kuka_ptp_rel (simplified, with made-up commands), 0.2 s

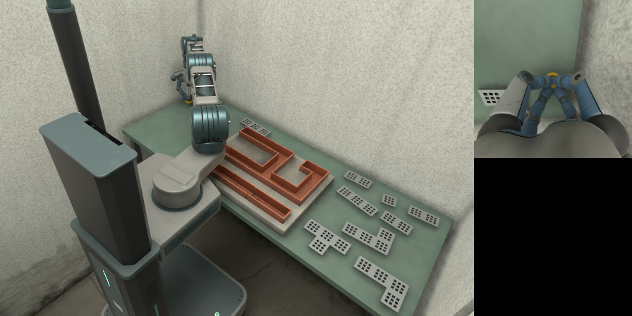R joints -6 -43 68 36 -10 72 16, 571 459 44, 0 8 -100, 74 67 6, 7, tips 0 -13 156, 13 0 156, 0 13 156, -13 0 157. Torso joints 564. Base. Camera -384 -527 857, 61 43 -66, 62 -78 6

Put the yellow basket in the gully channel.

PTP_REL {A1 0.80, A2 -0.17, A3 -4.00, A4 1.41, A5 -1.76, A6 2.57, A7 1.20}
GRIP(0.0)
